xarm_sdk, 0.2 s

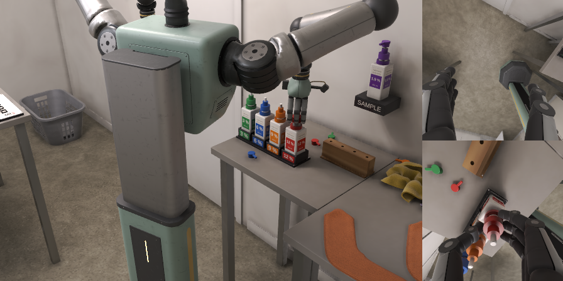R 432 -212 1026, 0 1 -100, -95 -30 0, 31, tips 0 -24 145, 23 19 146, 0 25 147, -23 20 146. L 442 427 1157, 0 0 -100, 0 -100 0, 126, tips 0 76 145, 23 -74 147, 0 -74 147, -23 -74 147. Base. Camera -917 -717 1720, 74 47 -48, 53 -85 -3
right.set_servo_cartesian([431.8, -212.3, 1026.3, -179.8, 0.4, -72.4])
right.set_gripper_position(211)
right.move_thumb(0.0, -24.1, 145.0)
right.move_index(23.0, 18.8, 146.0)
right.move_middle(0.0, 24.9, 147.0)
right.move_ring(-23.0, 19.8, 146.3)
left.set_servo_cartesian([441.8, 427.3, 1157.3, 179.9, 0.1, 0.0])
left.set_gripper_position(850)
left.move_thumb(0.0, 75.7, 144.9)
left.move_index(23.0, -74.1, 146.5)
left.move_middle(0.0, -74.1, 146.5)
left.move_ring(-23.0, -74.1, 146.5)
base.move(0.0, 0.0, 0.0)

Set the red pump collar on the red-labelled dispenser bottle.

right.set_servo_cartesian([432.1, -212.2, 1024.8, -179.8, 0.4, -99.6])
right.set_gripper_position(106)
right.move_thumb(0.0, -21.5, 144.2)
right.move_index(23.0, 19.0, 146.0)
right.move_middle(0.0, 19.2, 145.9)
right.move_ring(-23.0, 20.1, 146.3)
left.set_servo_cartesian([442.0, 427.1, 1157.4, 180.0, 0.1, 0.0])
base.move(0.1, 0.1, 0.0)
